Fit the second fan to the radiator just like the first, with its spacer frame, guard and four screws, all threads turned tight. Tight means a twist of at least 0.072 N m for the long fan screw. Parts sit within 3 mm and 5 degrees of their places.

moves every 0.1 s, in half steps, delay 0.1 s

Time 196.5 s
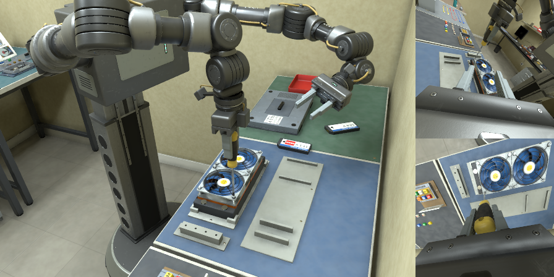C533 R505627429501600499542500591033e448539413 L558621467418527450443472577046e571581552

hold
R500496500
R500492500501492502500
R498492501501452502500
R498496501500408500500
R498498501500380500500e498474511
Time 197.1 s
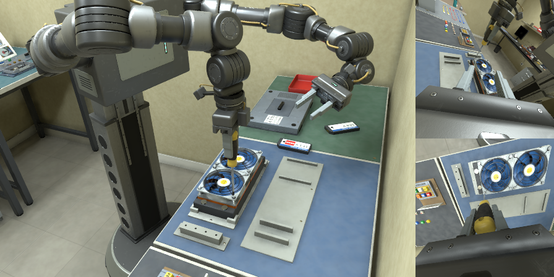C533 R505626429500600500532500595033e448538413 L558622467418527450443472577046e571581552

R500498500500374500500
R500498500500376500500
R500500500500374500500e500472517
R497498499498374501500
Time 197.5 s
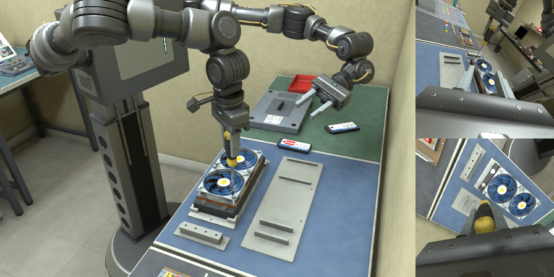C533 R505626429500600500451500587033e448534415 L558621467418527450443472577046e571581552

R497498499498374501500
R498498501500376500500e501474519
R500500500500374500500
R499500498500374500500e501488508
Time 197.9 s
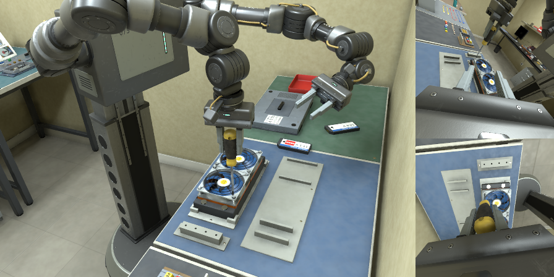C533 R505626429500600500402500519033e448528419 L558621467418527450443472577046e571581552

R500498500500374500500e500500500
R499500498500374500500
R501500497500376500500e500502500
R502498499500374500500
